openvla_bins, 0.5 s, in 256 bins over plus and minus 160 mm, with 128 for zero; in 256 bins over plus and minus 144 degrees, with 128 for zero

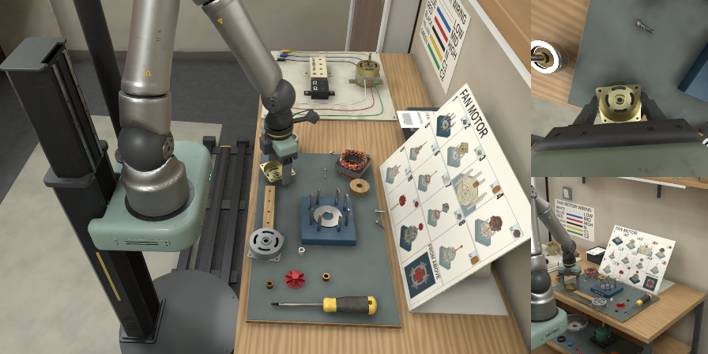R 35 -19 1126, 3 71 70, 41 63 -66, 72. Base. Camera 802, -2 -72 -69

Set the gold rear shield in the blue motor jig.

149 114 70 128 132 132 149 128 128 128
